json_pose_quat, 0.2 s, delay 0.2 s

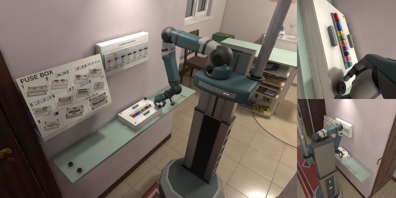R 56 -370 81, -30 -17 -94, 46 -89 1, 22, tips 15 21 124, 15 73 126, 6 44 74. Base. Camera 1018 339 936, -63 -54 -56, -66 75 3
{"arm": {"position": [0.056, -0.370, 0.081], "rotation": [0.048, 0.956, 0.233, -0.169], "gripper": 0.022, "thumb": [0.015, 0.021, 0.124], "index": [0.015, 0.073, 0.126], "middle": [0.006, 0.044, 0.074]}, "base": [0.000, 0.000, 0.000]}

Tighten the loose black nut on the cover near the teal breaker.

{"arm": {"position": [0.056, -0.371, 0.081], "rotation": [0.051, 0.957, 0.231, -0.169], "gripper": 0.016, "thumb": [0.015, 0.025, 0.125], "index": [0.015, 0.068, 0.126], "middle": [0.006, 0.044, 0.075]}}
